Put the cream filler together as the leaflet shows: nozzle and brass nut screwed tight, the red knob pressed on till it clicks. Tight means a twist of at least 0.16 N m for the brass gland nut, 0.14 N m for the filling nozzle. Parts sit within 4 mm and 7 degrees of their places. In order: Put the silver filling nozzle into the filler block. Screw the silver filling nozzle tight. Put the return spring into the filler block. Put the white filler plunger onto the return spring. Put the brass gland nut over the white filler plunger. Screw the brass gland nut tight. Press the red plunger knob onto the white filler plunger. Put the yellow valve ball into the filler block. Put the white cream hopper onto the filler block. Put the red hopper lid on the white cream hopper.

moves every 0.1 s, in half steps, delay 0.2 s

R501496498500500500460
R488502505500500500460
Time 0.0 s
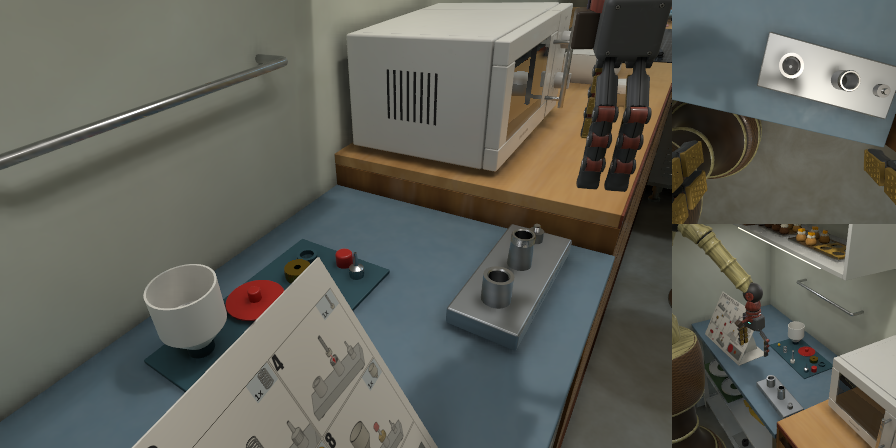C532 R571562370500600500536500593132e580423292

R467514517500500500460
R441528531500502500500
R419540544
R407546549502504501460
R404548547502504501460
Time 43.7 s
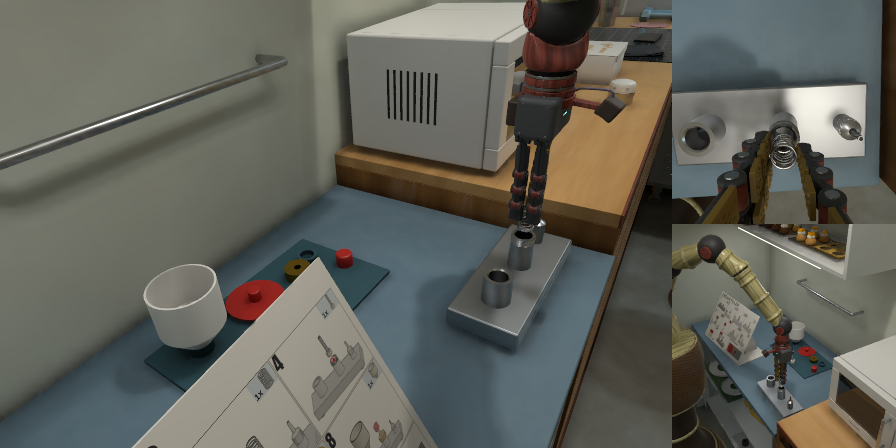C532 R569594402500600500562500578023e576450328

R499506497
R501506498
R502506496
R502506496
R502506496
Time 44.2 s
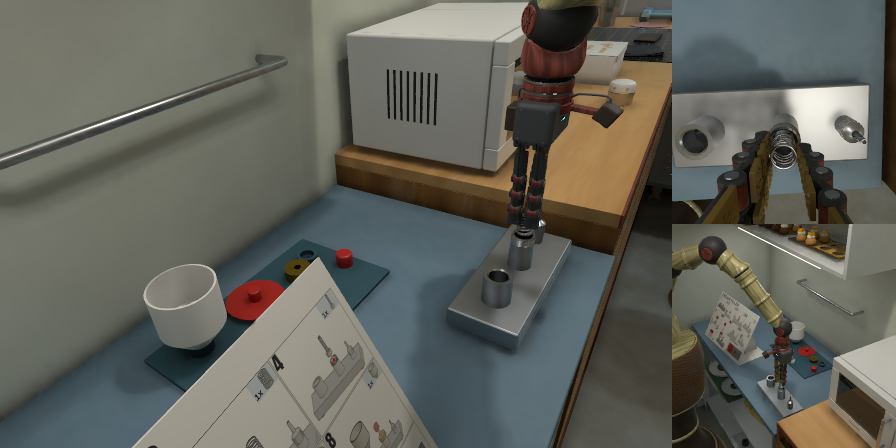C532 R569596402500600500562500578023e576452329

R501506498
R501508498
R501508498
R502506496
R502506496
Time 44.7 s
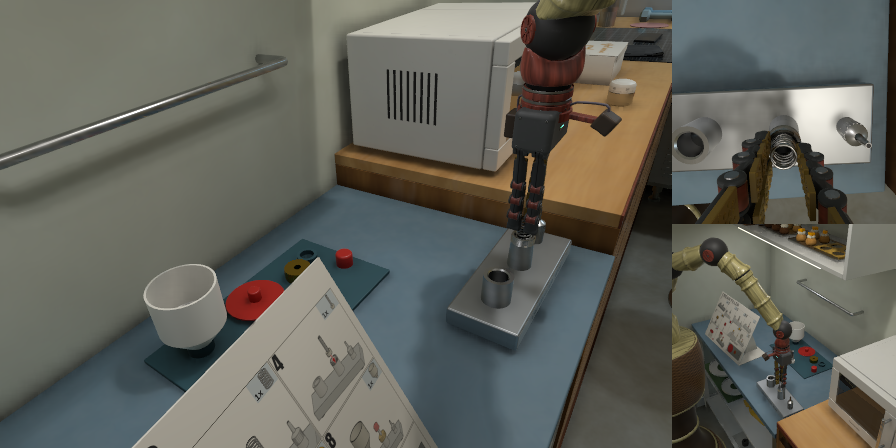C532 R569599402500600500562500578023e576453330

R502506496
R501506498
hold
hold
hold
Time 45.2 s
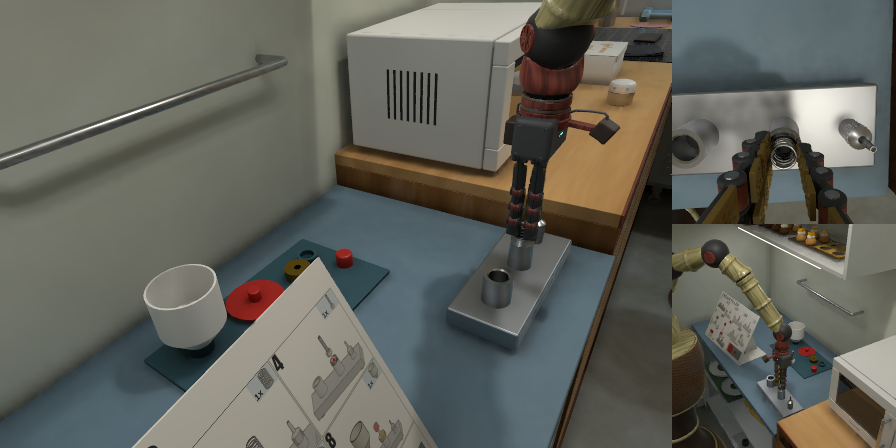C532 R569602402500600500562500578023e576455332

R500496496500500500513
hold
R501496498
hold
hold
hold
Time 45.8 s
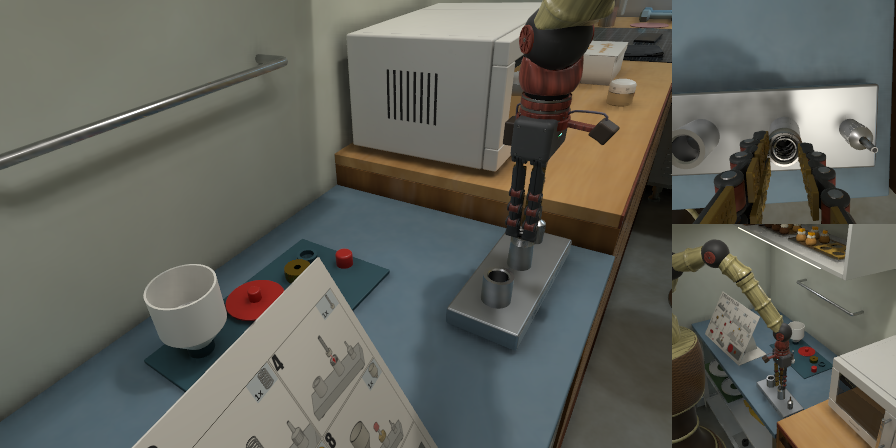C532 R569602402500600500562500578030e576455332

R501494498
R499480497
R491466495
R465464489
R433474481
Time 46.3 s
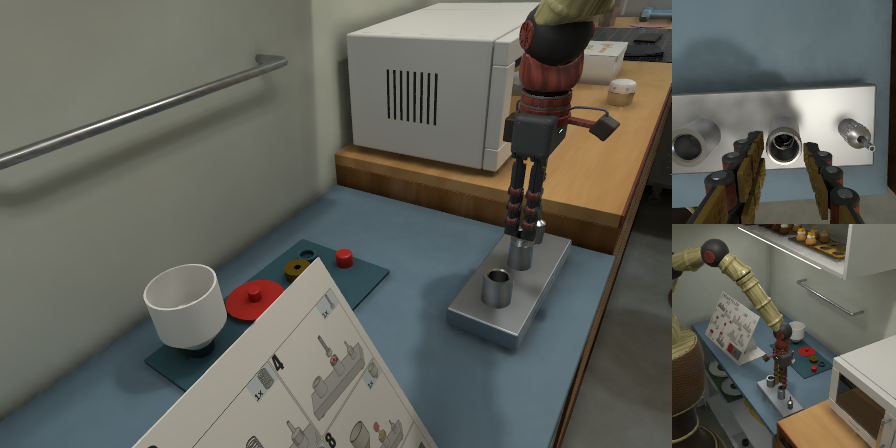C532 R568600402500600500562500578036e576454331

R404482477
R384486476500502500500
R379490473
R379492474
R380492474
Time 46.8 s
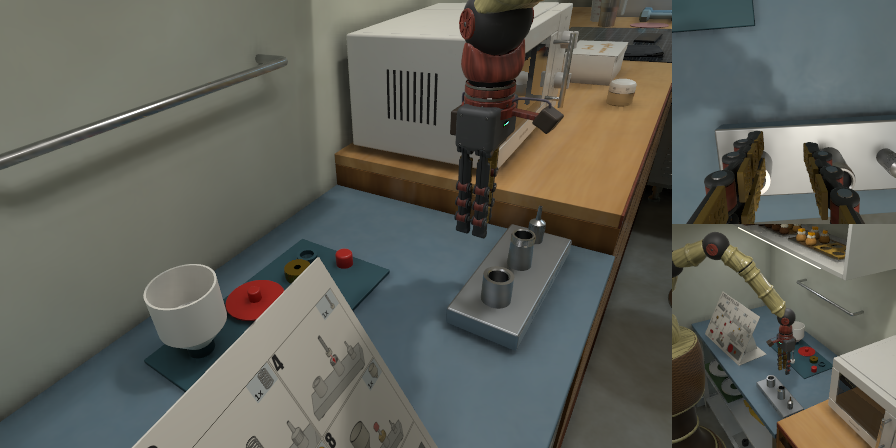C532 R545595397500600500563500578036e565451326

R379494474
R380498472501502503500
R380502472
R386504473
R397508476
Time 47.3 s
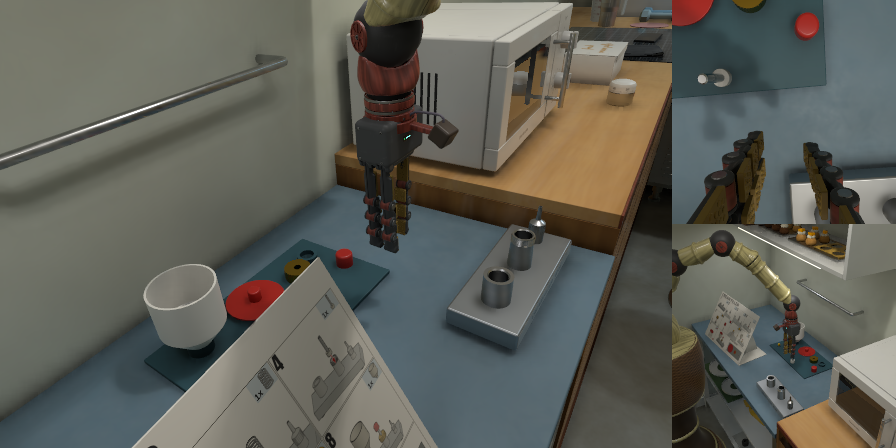C532 R511594391500600500564500577036e548453323

R420510481
R443514484
R471520492
R488524496
R501516498
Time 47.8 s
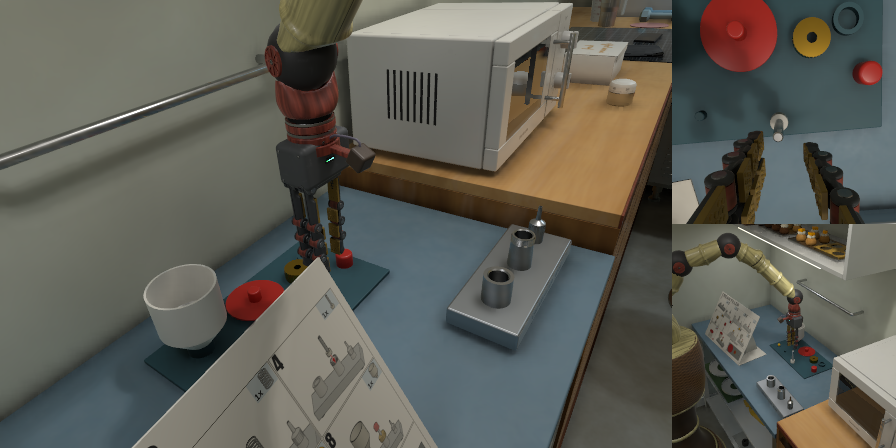C532 R488598387500600500563500577036e535459321

hold
hold
hold
R499516497
R497536496
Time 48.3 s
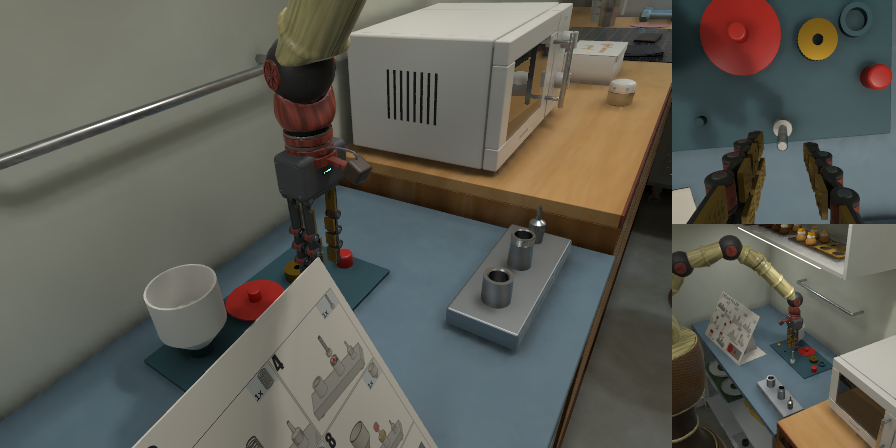C532 R488601387500600500563500577036e533461322

R498546495
R499542497
R502532496
R504522497
R501508498
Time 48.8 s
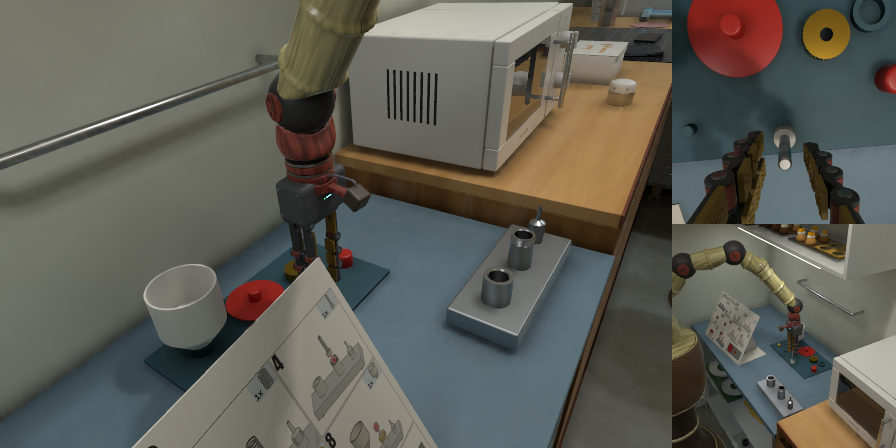C532 R487612386500600500564500577036e531467325

hold
hold
R502496496501500498500
hold
R501496498
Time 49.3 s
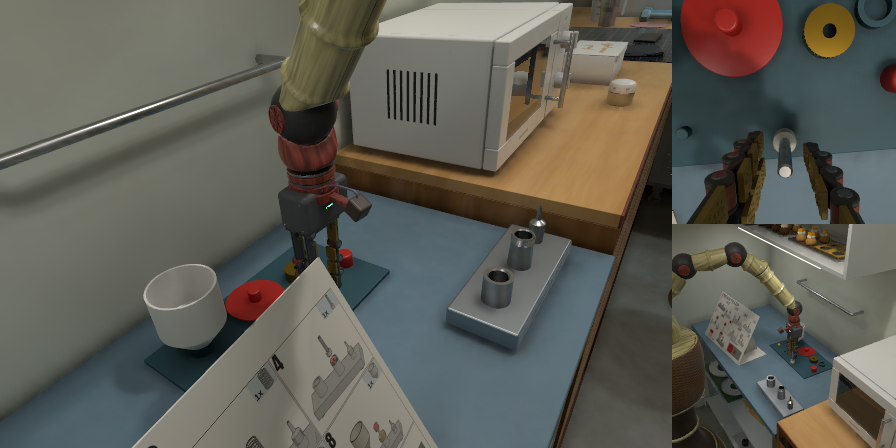C532 R487614386500600500564500577036e530469326

R501496498500500500471
hold
hold
hold
hold
hold
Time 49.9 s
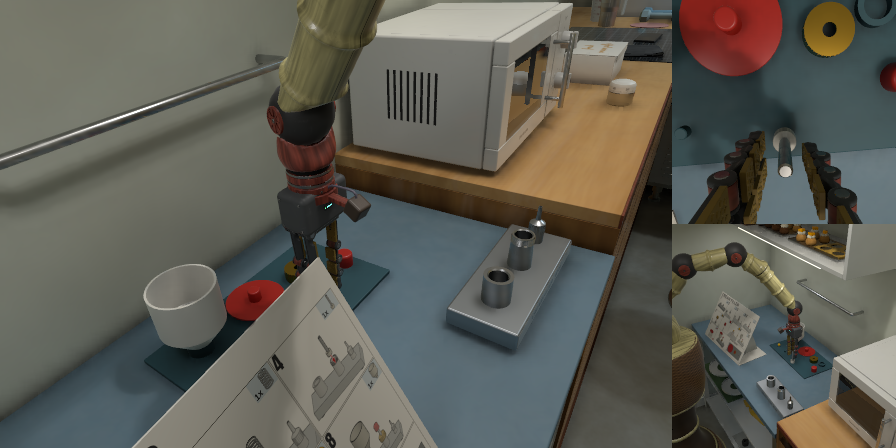C532 R487614386500600500564500577030e530470326

hold
hold
R503492499
R511476501
R526456502
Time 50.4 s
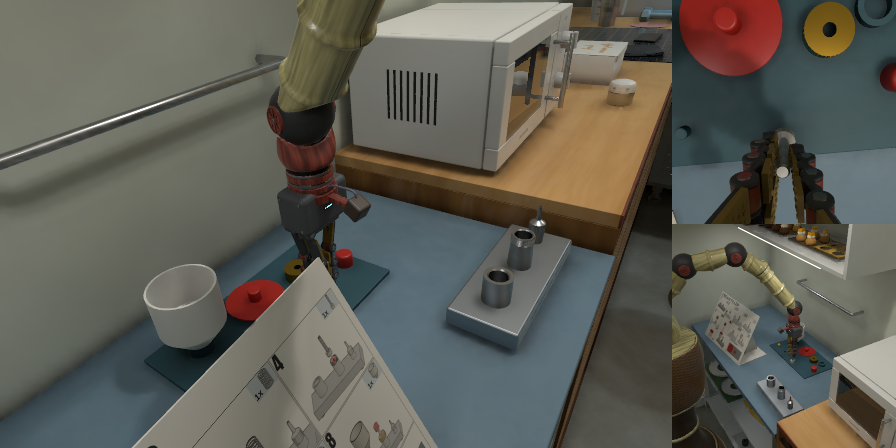C532 R487614386500600500564500577010e530470326

R559444508
R589442514
R609448520
R616456524
R620462526500498500500
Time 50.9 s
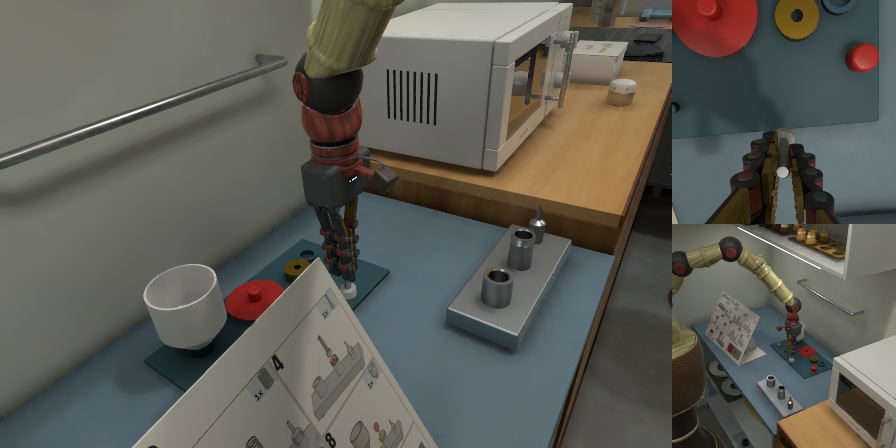C532 R499604388500600501564500577009e539460324

R620464526
R620462526
R620460526
R619460523
R618460520499498497500
